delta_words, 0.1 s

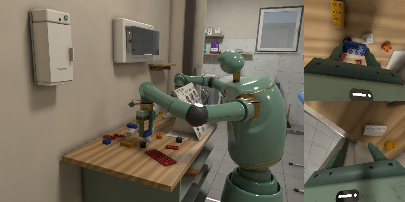R 213 392 1767, 0 100 -1, -93 0 -37, 81. L -20 387 1118, -1 100 0, 59 1 80, 62. Base. Camera 1276, 0 20 98, 100 -2 0

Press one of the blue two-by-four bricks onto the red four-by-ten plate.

R right 0 tipaway 0 L right 25 down 1 near 51 tipnear 1 cw 6 close 10
